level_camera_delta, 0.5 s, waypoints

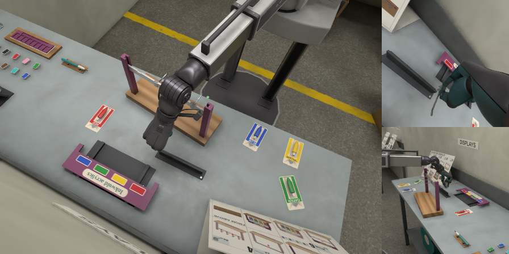R -65 724 303, -7 98 16, -43 12 -89, 0, tips 15 40 120, 16 63 122, 6 32 76, -8 28 67, -17 30 58. Base. Camera 820, 4 89 46, 100 -5 0

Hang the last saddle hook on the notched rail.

R452414567501505499500t500507498i501494499m501499496r500500496l500501499 B500500500
